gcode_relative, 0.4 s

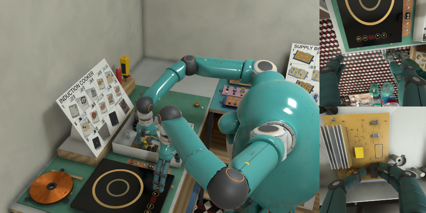R 496 12 42, -4 -2 -100, -100 9 4, 28, tips 0 -23 145, 12 22 146, -12 22 146. L 346 289 198, 0 -1 -100, -26 -96 1, 126, tips 0 75 145, 12 -74 147, -12 -74 147. Base. Camera 205 1040 976, 19 -81 -55, -97 -23 1

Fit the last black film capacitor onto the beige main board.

T1 G91 G1 X6.7 Y-24.3 Z67.3 A0.0 B0.0 C0.0 S30.6
T1 M100 (index) 0.0 -0.4 0.6
